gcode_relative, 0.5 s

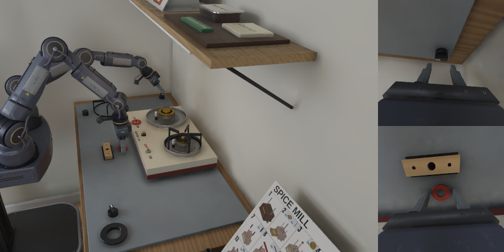R 484 -132 29, 0 0 -100, 1 100 0, 60. L 803 361 72, 58 3 -81, -5 100 0, 47. Base. Camera 335 -1343 827, 31 81 -50, 94 -34 4

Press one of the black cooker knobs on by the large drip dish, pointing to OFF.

T1 G91 G1 X0.5 Y0.0 Z-3.5 A0.0 B0.0 C0.0 S38.8
